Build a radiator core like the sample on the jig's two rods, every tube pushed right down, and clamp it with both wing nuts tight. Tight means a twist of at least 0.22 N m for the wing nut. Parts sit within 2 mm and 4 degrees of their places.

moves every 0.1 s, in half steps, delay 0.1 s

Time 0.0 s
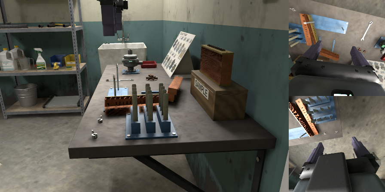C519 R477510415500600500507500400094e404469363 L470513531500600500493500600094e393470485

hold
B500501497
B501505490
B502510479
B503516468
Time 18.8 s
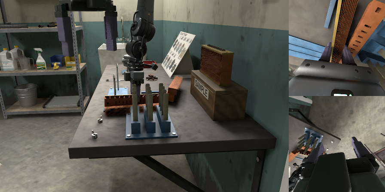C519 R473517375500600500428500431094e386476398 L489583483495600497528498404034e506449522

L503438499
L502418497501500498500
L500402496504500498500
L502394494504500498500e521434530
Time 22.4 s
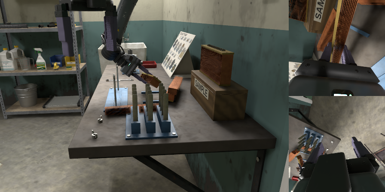C519 R473517375500600500428500431094e386476398 L505570514578562505441577476034e493461521

L505526515519512481500
L505528515520512484500
L505528515519510486500
L504526509511504490500
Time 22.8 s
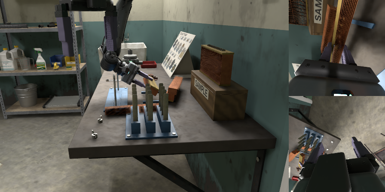C519 R473517375500600500428500431094e386476398 L506577518586550506450587494034e482469518

L501524503
L500514500
L499504502
hold
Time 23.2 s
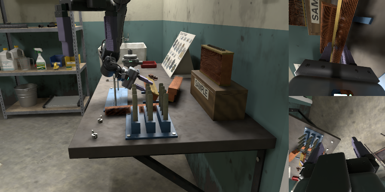C519 R473517375500600500428500431094e386476398 L506581518588547506453588497034e475473517

hold
hold
hold
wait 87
L501506498
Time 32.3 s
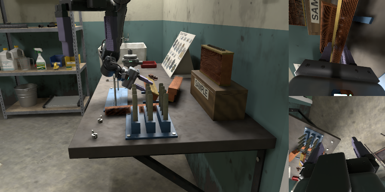C519 R473517375500600500428500431094e386476398 L506581519588548506453588497034e475473517

L501512498
L498514499
L499512502500500500514
hold
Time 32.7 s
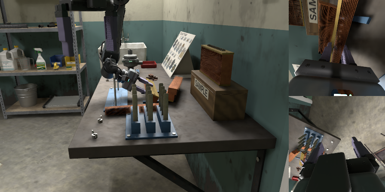C519 R473517375500600500428500431094e386476398 L506584518588547506453588497034e473474517

L499500502
hold
hold
hold
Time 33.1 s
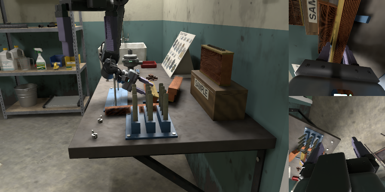C519 R473517375500600500428500431094e386476398 L506584519588547506453588496048e472474517

hold
hold
L501500498501500503500
L503502499499500509504
L504502500499500516500
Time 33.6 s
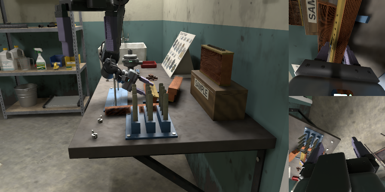C519 R473517375500600500428500431094e386476398 L506584518587549506451587497048e473474517

L503502502499500523508
L503502499497500527500
L502502501497500527512
L501504498498500529500
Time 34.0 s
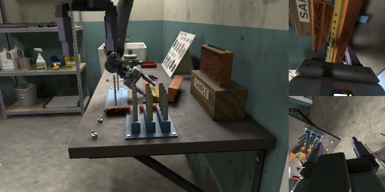C519 R473517375500600500428500431094e386476398 L507584519577564506437577496060e483468521

L502504501498500529503
L503502499498500529500
L500504500498502529504
L502506501498500529500
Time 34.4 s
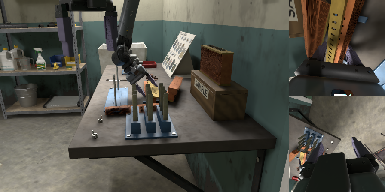C519 R473517375500600500428500431094e386476398 L507585518561579505421561495067e493458527

L502508501498500529504
L503508499498500529500
L500508500498500529503
L500508500498500529500
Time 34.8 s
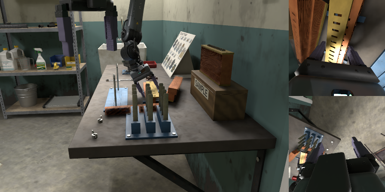C519 R473517375500600500428500431094e386476398 L507587519542591503409542494074e499450531

L500502500499500528500
L500480500499500523500
L500456500498500518497
L495440504498500518500
